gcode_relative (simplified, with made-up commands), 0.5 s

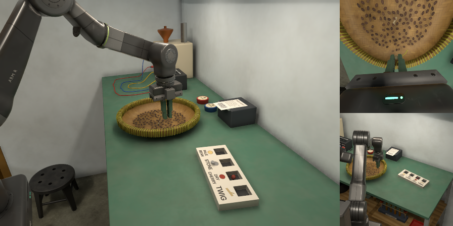R 664 81 81, 0 0 -100, 100 -6 0, 9. Camera 295 -656 467, 42 81 -42, 88 -48 -5

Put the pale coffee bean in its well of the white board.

G91 G1 X39.0 Y-124.4 Z12.3 A-0.2 B-0.2 C-10.7 S9.0
